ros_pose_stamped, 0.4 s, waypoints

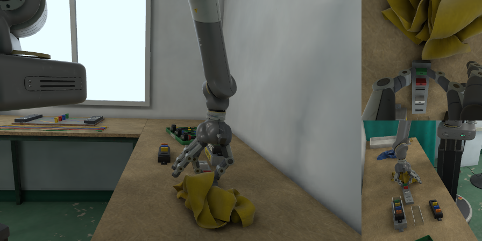R 468 -287 47, -3 5 -100, -43 90 6, 24, tips 0 -26 176, 30 112 167, 0 22 178, -30 111 167. Base. Camera -237 -450 338, 92 35 -17, 36 -93 3
pose: {position: {x: 0.4677, y: -0.2874, z: 0.0469}, orientation: {x: 0.219, y: -0.975, z: -0.027, w: 0.007}}
gripper: {position: 0.0241}
thumb: {thumb_x: 0.0000, thumb_y: -0.0256, thumb_z: 0.1755}
index: {index_x: 0.0303, index_y: 0.1119, index_z: 0.1671}
middle: {middle_x: 0.0000, middle_y: 0.0218, middle_z: 0.1778}
ring: {ring_x: -0.0303, ring_y: 0.1113, ring_z: 0.1674}
base: {forward: 0.0000, left: 0.0000, turn_left: 0.000}

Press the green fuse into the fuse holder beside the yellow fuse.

pose: {position: {x: 0.4682, y: -0.2870, z: 0.0732}, orientation: {x: 0.219, y: -0.975, z: -0.027, w: 0.007}}
gripper: {position: 0.0095}
thumb: {thumb_x: 0.0000, thumb_y: -0.0191, thumb_z: 0.1735}
index: {index_x: 0.0303, index_y: 0.0985, index_z: 0.1748}
middle: {middle_x: 0.0000, middle_y: 0.0105, middle_z: 0.1742}
ring: {ring_x: -0.0303, ring_y: 0.0982, ring_z: 0.1749}
base: {forward: -0.0001, left: 0.0000, turn_left: 0.000}
